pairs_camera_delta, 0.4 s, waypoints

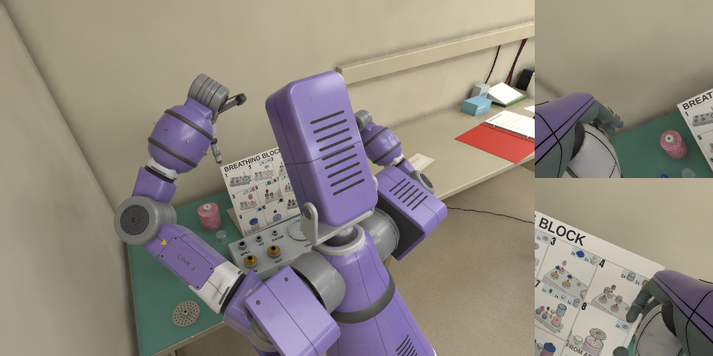R 228 -81 1200, -16 86 49, -50 -50 71, 19, tips 17 23 107, 17 71 108, 6 44 74, -10 40 66. L -167 -74 820, 7 79 61, 64 43 -63, 96, tips 15 12 123, 21 -106 124, 4 -106 125, -13 -107 122. Base. Camera 910, -7 -79 -61

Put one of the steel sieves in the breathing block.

R: position x=+68 y=-23 z=+103 rotation rx=+0.4 ry=+14.4 rz=+15.7 grip=-1 thumb thumb_x=-1 thumb_y=+0 thumb_z=+0 index index_x=+0 index_y=+0 index_z=+0 middle middle_x=+0 middle_y=+0 middle_z=+0 ring ring_x=-1 ring_y=+0 ring_z=-1 | L: position x=+0 y=+0 z=+0
